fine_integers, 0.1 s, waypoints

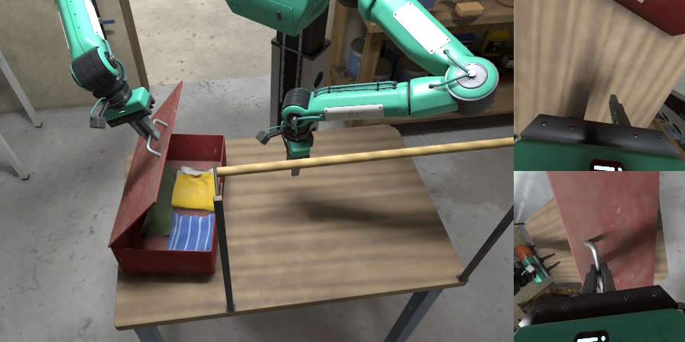R 632 39 323, -22 34 -91, 50 -76 -41, 10. L 394 297 163, 1 1 -100, -66 -75 -1, 39. Base. Camera 1095 683 1091, -52 -38 -77, -58 81 0
63161,3885,32266,-26186,-7825,1568,992,39387,29679,16261,-29303,11124,-57,3926,0,0,0

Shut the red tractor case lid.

62167,5107,31722,-26403,-8029,1555,712,39347,29585,16297,-29270,11208,-36,3926,7,2,4
